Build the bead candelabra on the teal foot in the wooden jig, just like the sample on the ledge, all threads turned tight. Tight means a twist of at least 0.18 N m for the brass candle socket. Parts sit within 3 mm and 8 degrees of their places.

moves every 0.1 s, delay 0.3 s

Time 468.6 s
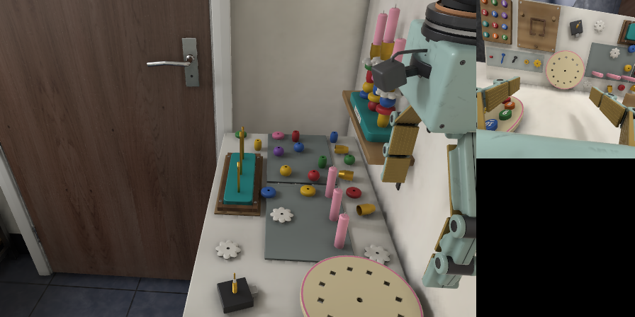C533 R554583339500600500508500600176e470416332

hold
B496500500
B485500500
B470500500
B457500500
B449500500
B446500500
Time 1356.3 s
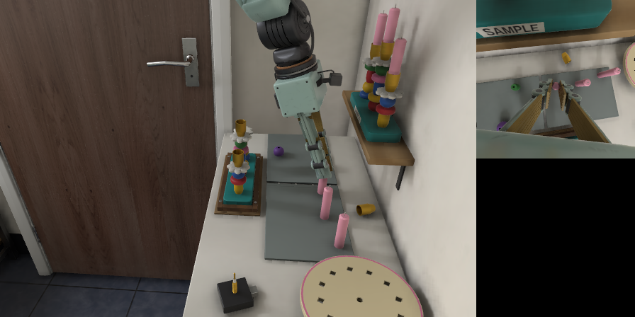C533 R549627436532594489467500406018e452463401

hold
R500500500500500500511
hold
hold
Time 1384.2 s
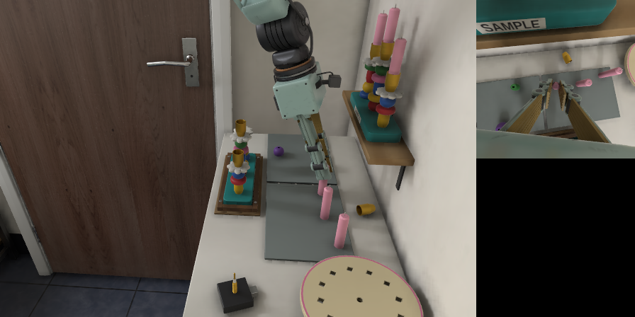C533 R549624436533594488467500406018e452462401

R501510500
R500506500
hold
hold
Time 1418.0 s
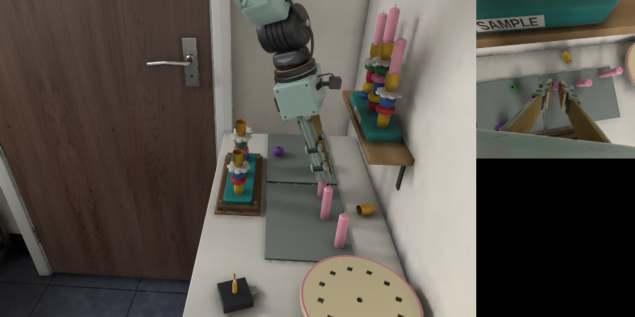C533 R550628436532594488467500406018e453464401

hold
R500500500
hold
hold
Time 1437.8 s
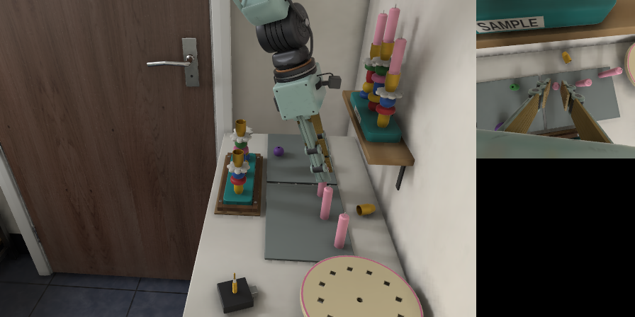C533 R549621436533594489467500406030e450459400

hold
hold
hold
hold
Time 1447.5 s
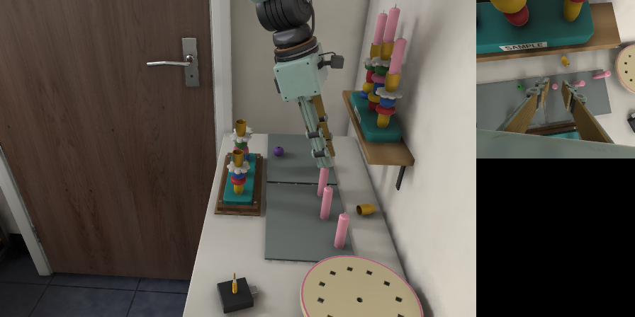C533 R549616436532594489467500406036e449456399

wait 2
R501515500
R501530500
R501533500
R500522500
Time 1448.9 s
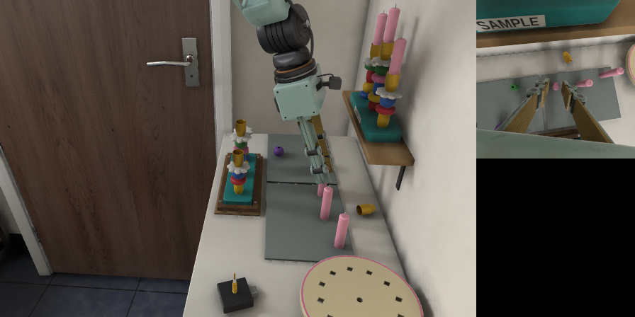C533 R550628436532594489467500406031e453464401

hold
R500500500500500500493
R500500500500500500504
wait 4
R500491500
R500484500
R499490499
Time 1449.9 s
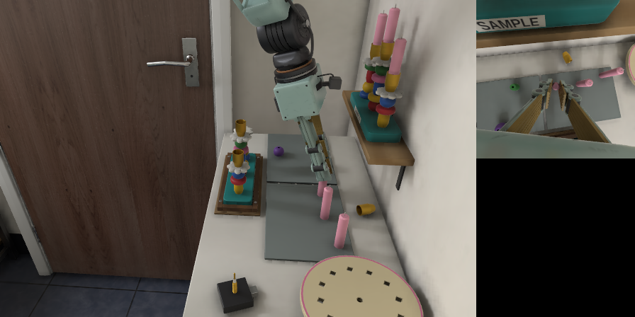C533 R550628436532594489467500406018e453464401

R500504499
R501512500
R500510500
R500506500
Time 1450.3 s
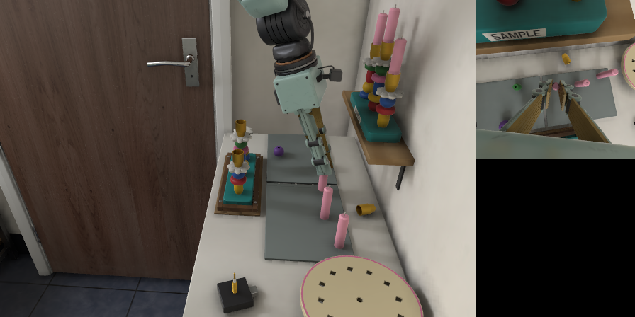C533 R550625436532594489467500406018e452462401

hold
hold
hold
R500501500500500500511
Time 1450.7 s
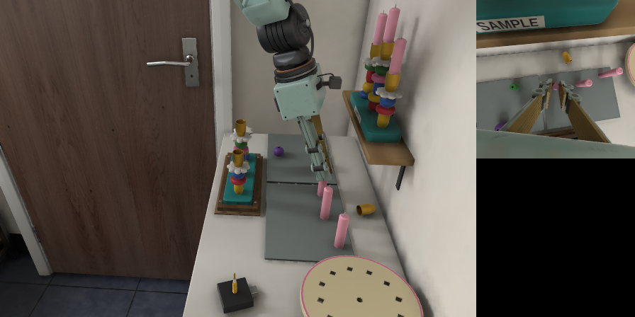C533 R550628436532594489467500406018e453464401

hold
hold
hold
hold
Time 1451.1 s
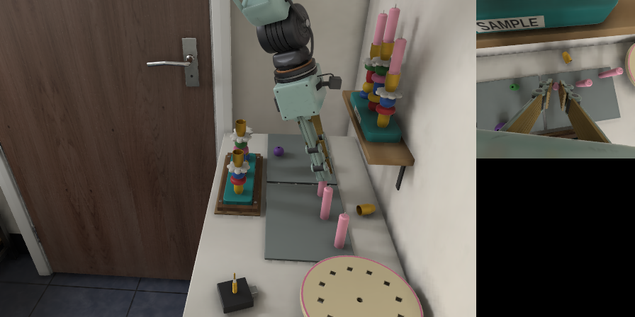C533 R550628436532594489467500406029e453464401

hold
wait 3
R500482500
R500467500500500500506
R498466500
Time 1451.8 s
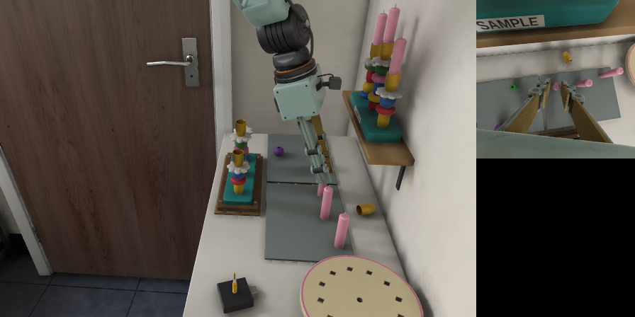C533 R550628436532594489467500406030e453464401

R499481501
R500493500
hold
hold
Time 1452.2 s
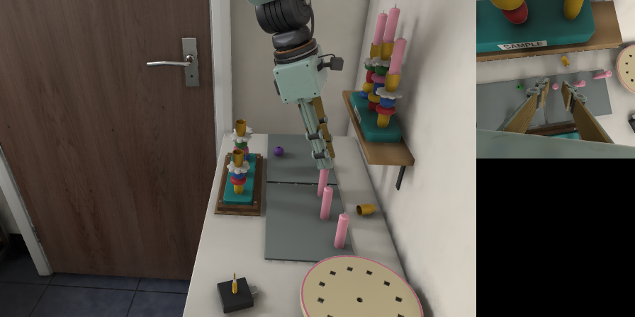C533 R549616436532594489467500406036e449457399

hold
hold
hold
R500516500
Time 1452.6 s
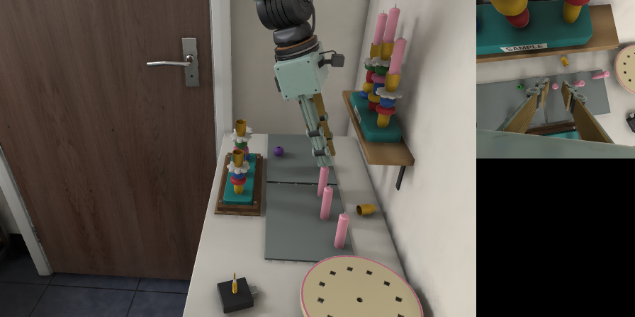C533 R549616436532594489467500406036e449456399

R500530500
R501533500
R500522500
R500510500
hold
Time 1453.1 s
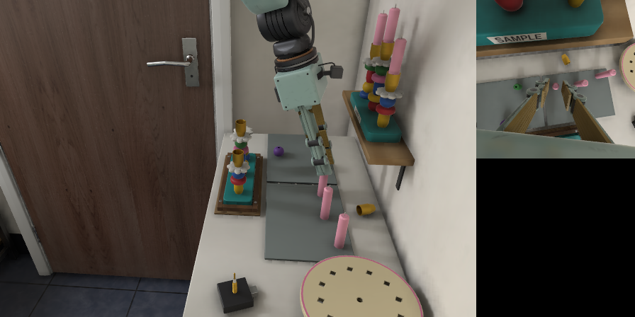C533 R550625436532594488467499406036e452462401

hold
R500500500500500500478
hold
R500500500
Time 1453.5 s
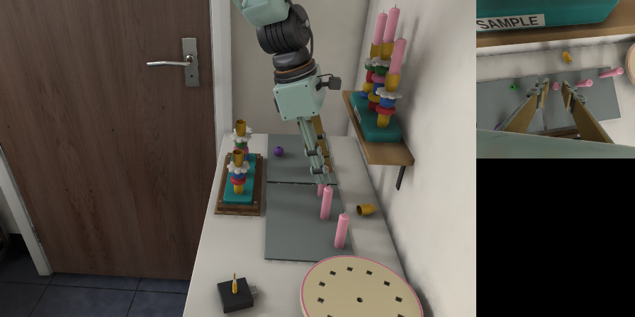C533 R550628436532594489467500406036e453464401

hold
hold
hold
hold
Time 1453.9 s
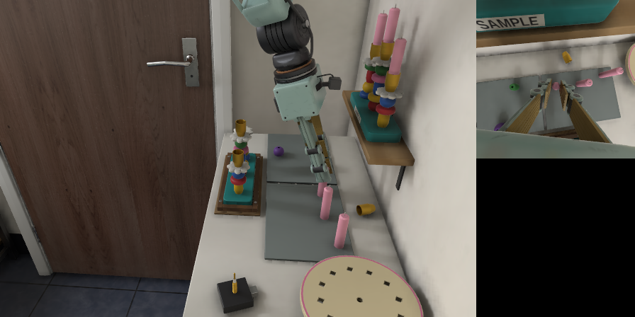C533 R550628436532594488467500406019e453464401

R500500500500500500493
R500500500500500500504
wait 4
R500491500
R500484500
R499490500
R500504500
R501512500
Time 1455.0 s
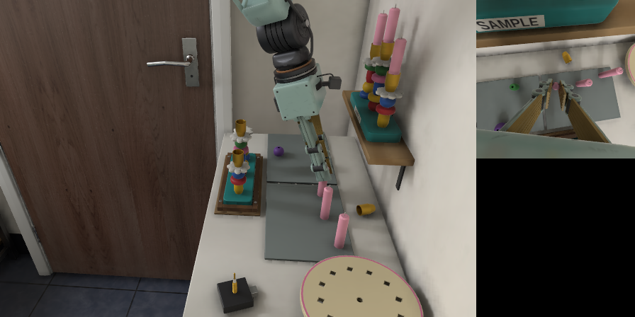C533 R550626436533594489467500406018e452462401

R500510500
R500506501
hold
hold
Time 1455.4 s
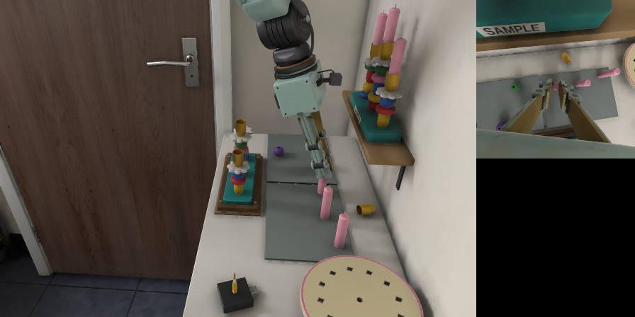C533 R550627436532594488467500406018e453464401

hold
R500500500501500500511
hold
R500500499
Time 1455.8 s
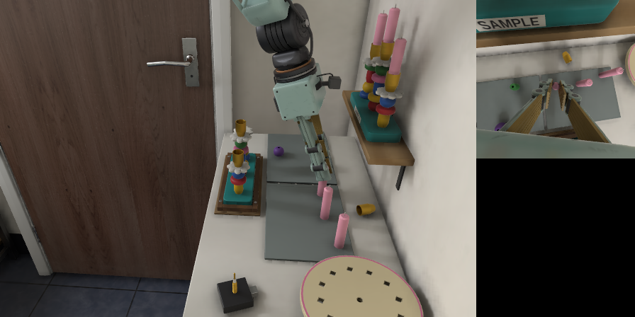C533 R549628436532594489467500406018e453464401

hold
hold
hold
R500483500
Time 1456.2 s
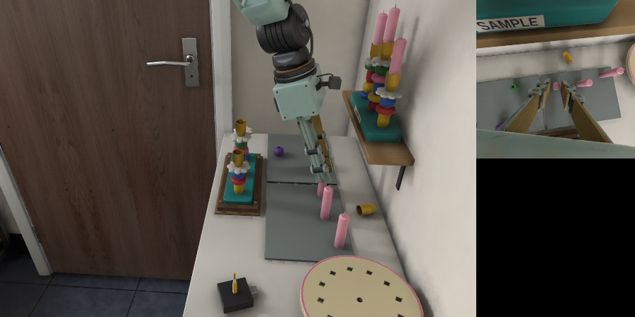C533 R550628436532594489467501406030e453463401

R500468500499500500506
R499467500
R500481501
R500493500500501501500
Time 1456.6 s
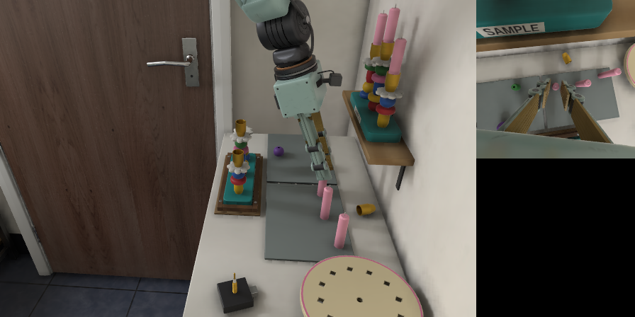C533 R549621436533594489467500406030e450459400

R500496500
hold
hold
hold
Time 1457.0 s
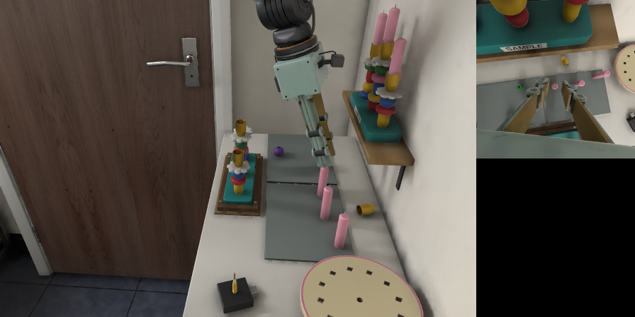C533 R549616436532594489466500406036e449456399

hold
R500516500
R500530500
R501533501
R500522500
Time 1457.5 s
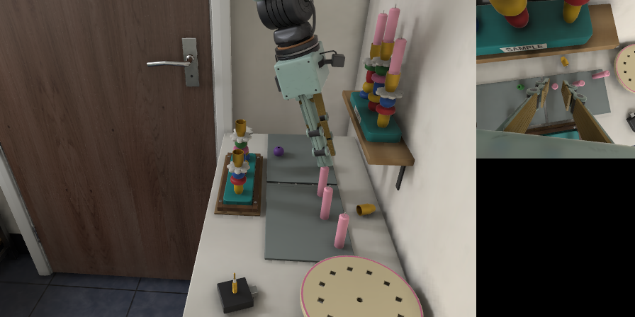C533 R549617436532594489466500406036e450458399

R500510500
hold
hold
R499499500500500500478
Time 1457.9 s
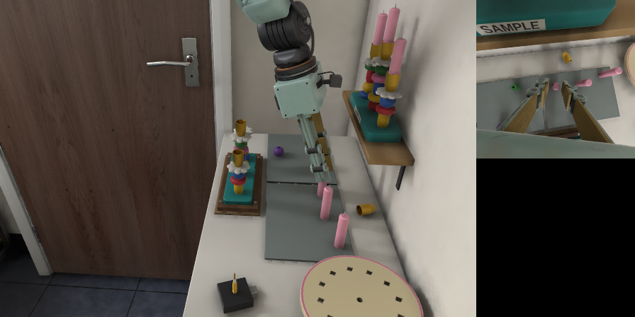C533 R550628436532594488466500406036e453464401

hold
R500500500
hold
hold
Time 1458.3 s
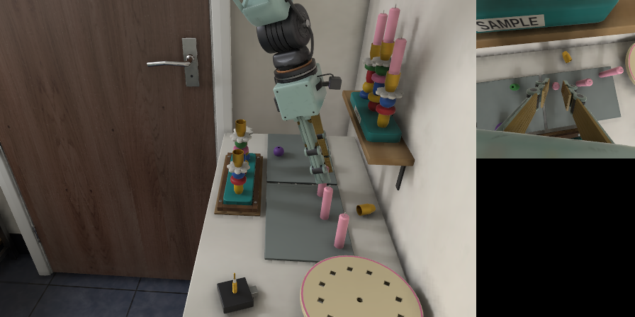C533 R549628436532594488466500406021e453464401

hold
R500500500500500500493
R500500500500500500504
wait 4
R500491500
R500484500
R499490500
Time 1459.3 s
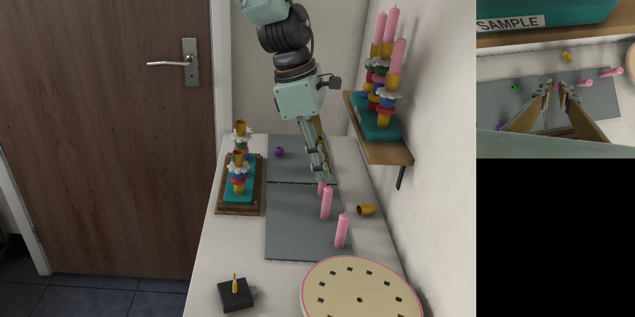C533 R549628436532594488466500406018e453464401

R500504500
R501512500
R500510500
R500506500
